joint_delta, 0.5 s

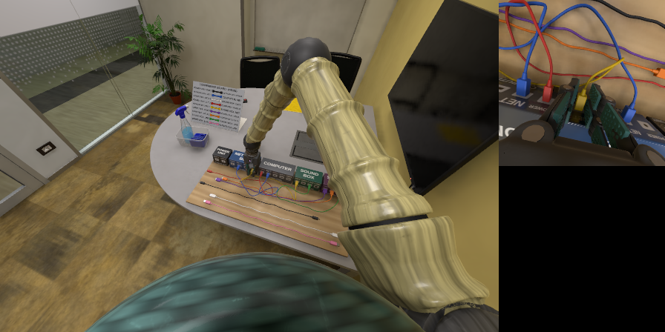R joints 108 0 11 84 -25 -26 54, 800 -127 64, 0 0 -100, 48 88 0, 21. Torso joints 791. Camera 127 -12 886, 65 -10 -75, -15 -99 0

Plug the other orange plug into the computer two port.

R538503531535450485397504
